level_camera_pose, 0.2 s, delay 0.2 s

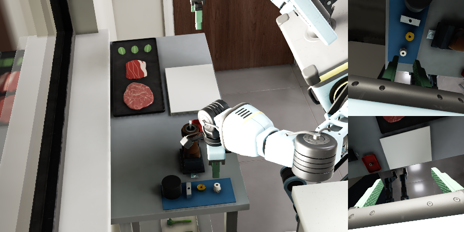R 30 917 1599, -1 100 -1, -10 0 100, 110. L 65 1142 1098, 1 100 1, -1 -1 100, 34. Camera 1235, -3 65 76, 100 5 0
R508729650499600499490500600110 L516785524501600501499499600034

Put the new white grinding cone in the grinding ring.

R507729650 L516792523501600501499499600034
